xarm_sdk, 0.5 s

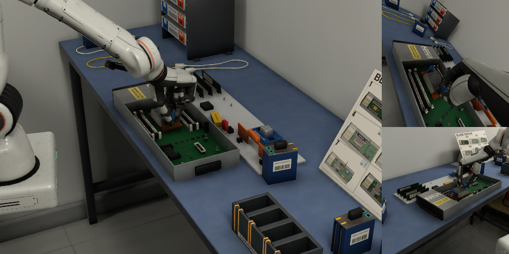R 518 82 945, 6 9 -99, 65 75 11, 6, tips 17 53 176, 34 78 178, 8 82 178, -14 61 80, -31 59 72. Base. Camera 286 -1494 1805, 16 86 -49, 98 -19 -2
arm.set_servo_cartesian([518.1, 82.1, 945.4, 173.6, -0.8, 138.9])
arm.set_gripper_position(38)
arm.move_thumb(17.0, 52.9, 175.8)
arm.move_index(34.1, 78.5, 177.6)
arm.move_middle(8.4, 82.2, 177.6)
arm.move_ring(-14.1, 61.1, 79.6)
arm.move_little(-31.1, 59.3, 72.2)
base.move(0.0, 0.0, 0.0)

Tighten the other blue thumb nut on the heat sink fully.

arm.set_servo_cartesian([517.2, 83.4, 945.9, 173.7, -0.1, 112.5])
arm.set_gripper_position(0)
arm.move_thumb(28.1, 78.0, 167.3)
arm.move_index(31.1, 67.3, 173.6)
arm.move_middle(7.7, 69.1, 171.5)
arm.move_ring(-14.3, 61.5, 79.3)
arm.move_little(-30.3, 58.8, 72.7)
base.move(0.0, -0.1, 0.0)
